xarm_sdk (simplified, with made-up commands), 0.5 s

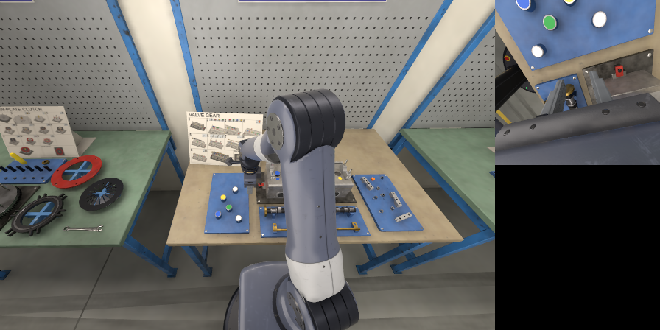R 464 144 141, -1 0 -100, 100 1 -1, 42. Base. Head 0 48. Camera 20 154 778, 67 0 -74, 0 -100 0
arm.set_servo_cartesian([464.1, 144.5, 141.4, -179.6, 0.1, 90.6])
arm.set_gripper_position(323)
base.move(0.0, 0.0, 0.0)
head.move(0.1, 48.0)

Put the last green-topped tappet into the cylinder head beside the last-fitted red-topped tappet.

arm.set_servo_cartesian([435.0, 229.4, 79.9, -179.5, 0.1, 90.6])
arm.set_gripper_position(344)
base.move(0.1, -0.1, 0.0)
head.move(0.0, 47.9)
